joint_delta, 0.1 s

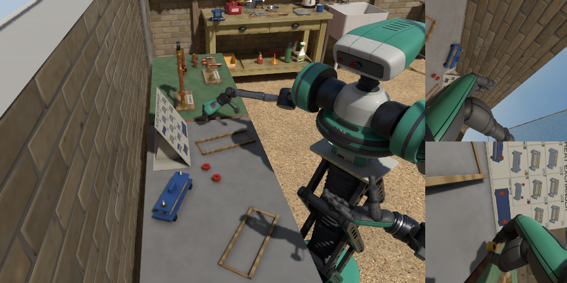R joints -35 37 67 63 82 -45 -97, 101 -827 57, 1 -57 -82, 100 1 0, 6, tips 15 32 124, 15 62 125, 6 45 63, -10 42 56, -22 41 52. L joints -9 32 20 123 130 -55 92, 394 209 449, 8 -64 77, -62 57 54, 96, tips 15 12 123, 21 -106 124, 4 -106 125, -13 -107 122, -28 -104 102. Torso joints 384. Base. Camera 1022 481 1028, -48 -66 -58, -80 60 -2

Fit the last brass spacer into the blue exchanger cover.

R457502532559485474563494t501514496i502485495m500500500r499501499l500501500 B500500500
